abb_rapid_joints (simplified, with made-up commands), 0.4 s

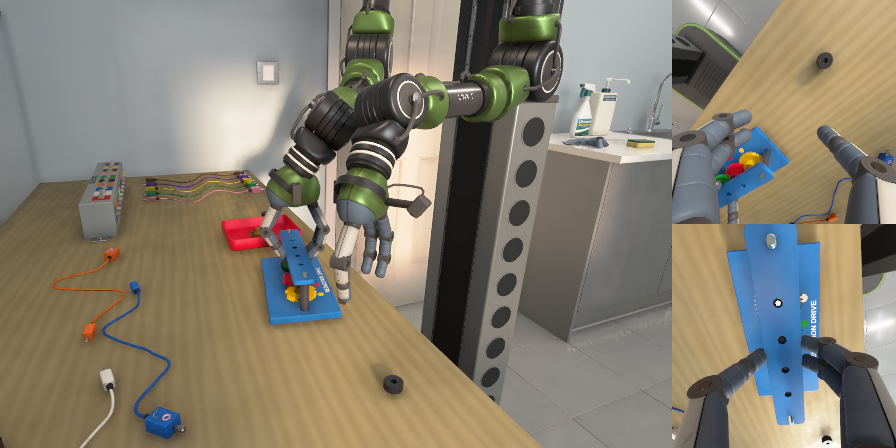R joints -53 17 61 -38 -65 -104, 428 139 76, -4 -1 -100, -98 19 3, 33, tips 0 -26 145, 12 25 146, -12 25 146. L joints 16 -16 103 -18 -51 -152, 402 341 111, 0 0 -100, 80 60 0, 72, tips 0 46 146, 12 -43 146, -12 -44 146. Torso joints 835. Base. Camera 649 807 374, -38 -86 -33, -92 40 2
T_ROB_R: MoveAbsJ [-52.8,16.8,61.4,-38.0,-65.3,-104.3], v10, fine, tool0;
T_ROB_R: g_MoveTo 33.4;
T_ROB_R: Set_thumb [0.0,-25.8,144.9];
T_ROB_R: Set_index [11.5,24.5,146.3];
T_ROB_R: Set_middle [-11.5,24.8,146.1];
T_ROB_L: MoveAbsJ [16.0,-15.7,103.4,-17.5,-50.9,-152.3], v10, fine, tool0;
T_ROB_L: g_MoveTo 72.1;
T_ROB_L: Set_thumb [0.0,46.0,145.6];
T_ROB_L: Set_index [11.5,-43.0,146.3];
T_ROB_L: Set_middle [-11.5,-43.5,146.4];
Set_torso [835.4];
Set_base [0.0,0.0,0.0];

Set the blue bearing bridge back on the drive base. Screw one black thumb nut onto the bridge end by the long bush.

T_ROB_R: MoveAbsJ [-52.8,16.9,60.6,-38.2,-64.8,-103.9], v10, fine, tool0;
T_ROB_R: g_MoveTo 18.3;
T_ROB_R: Set_thumb [0.0,-5.7,137.9];
T_ROB_R: Set_index [11.5,5.7,139.6];
T_ROB_R: Set_middle [-11.5,9.8,141.9];
T_ROB_L: g_MoveTo 37.4;
T_ROB_L: Set_thumb [0.0,27.2,145.7];
T_ROB_L: Set_index [11.5,-24.4,146.3];
T_ROB_L: Set_middle [-11.5,-24.8,146.5];
Set_base [-0.1,0.0,0.0];
